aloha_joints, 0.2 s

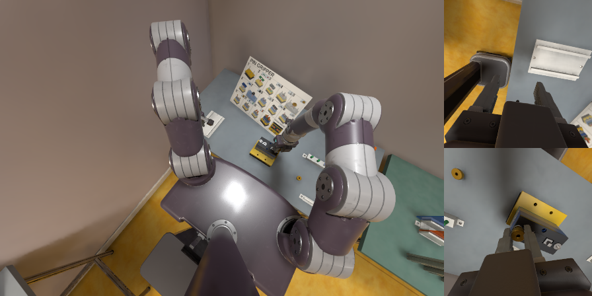R joints -24 44 29 90 0 17 167, 413 -29 146, 0 0 -100, -61 79 0, 24. L joints 44 34 35 112 -6 -2 51, 264 386 149, 1 0 -100, 100 0 1, 66. Torso joints 915. Base. Camera -10 34 916, 31 22 -92, 57 -82 0
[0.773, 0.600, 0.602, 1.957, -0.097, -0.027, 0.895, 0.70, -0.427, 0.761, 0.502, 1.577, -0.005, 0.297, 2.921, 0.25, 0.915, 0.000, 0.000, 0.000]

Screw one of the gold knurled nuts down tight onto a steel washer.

[0.775, 0.602, 0.600, 1.957, -0.100, -0.027, 0.897, 0.70, -0.428, 0.765, 0.501, 1.574, 0.023, 0.300, 2.888, 0.00, 0.915, 0.000, 0.000, 0.000]
